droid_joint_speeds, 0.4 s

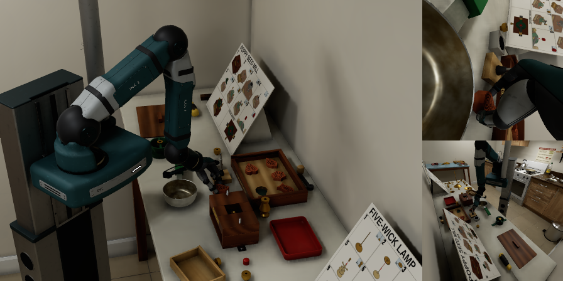R joints -77 55 130 -52 -46, 172 442 26, 49 20 -85, -38 92 0, 19, tips 15 23 124, 15 70 125, 6 43 72. Torso joints 781. Base. Camera 1286 -911 1245, -55 66 -51, 77 64 -1

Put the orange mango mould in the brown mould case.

[-0.26, -0.44, 0.29, 0.16, -0.01, 0.96, 0.000, 0.003, -0.001, 0.001, -0.005, -0.001, 0.000, 0.000, -0.009, 0.000, 0.000, 0.000, 0.000]
